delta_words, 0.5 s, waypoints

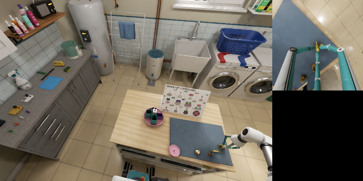R 736 1046 238, 0 100 0, 4 0 -100, 17, tips 0 -14 200, 13 8 200, -13 8 200. Base. Camera 1110, -1 78 63, 100 1 0

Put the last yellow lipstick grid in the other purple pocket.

R down 2 tipaway 0 close 17t500507497i490494496m510494496
